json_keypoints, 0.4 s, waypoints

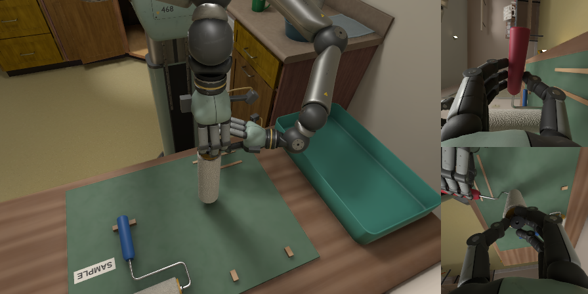R 566 -82 241, 4 -2 -100, 99 -10 4, 24, tips 0 -17 145, 23 9 143, 0 25 148, -23 9 144. L 443 -20 126, -45 -89 -4, 3 3 -100, 21, tips 0 21 144, 23 -17 146, 0 -17 146, -23 -17 146. Base. Camera 949 -224 677, -62 27 -74, 37 93 3
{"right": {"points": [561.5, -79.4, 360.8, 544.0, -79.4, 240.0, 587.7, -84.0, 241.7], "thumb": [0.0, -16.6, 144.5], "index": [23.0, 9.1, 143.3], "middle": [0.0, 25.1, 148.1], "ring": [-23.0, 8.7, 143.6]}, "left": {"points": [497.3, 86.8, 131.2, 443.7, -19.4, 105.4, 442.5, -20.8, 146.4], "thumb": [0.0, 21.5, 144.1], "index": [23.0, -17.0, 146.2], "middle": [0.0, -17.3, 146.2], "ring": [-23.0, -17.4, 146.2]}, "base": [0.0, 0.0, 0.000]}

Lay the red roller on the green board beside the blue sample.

{"right": {"points": [564.4, -82.7, 362.1, 540.1, -96.5, 241.3, 596.0, -68.9, 243.0], "thumb": [0.0, -30.8, 144.3], "index": [23.0, 24.4, 145.3], "middle": [0.0, 32.7, 146.5], "ring": [-23.0, 24.1, 145.6]}, "left": {"points": [497.3, 86.9, 131.2, 443.4, -19.5, 112.7, 442.7, -20.5, 138.9], "thumb": [0.0, -10.3, 127.3], "index": [23.0, -0.7, 140.0], "middle": [0.0, 1.1, 138.8], "ring": [-23.0, 0.7, 139.2]}, "base": [0.0, -0.1, 0.000]}
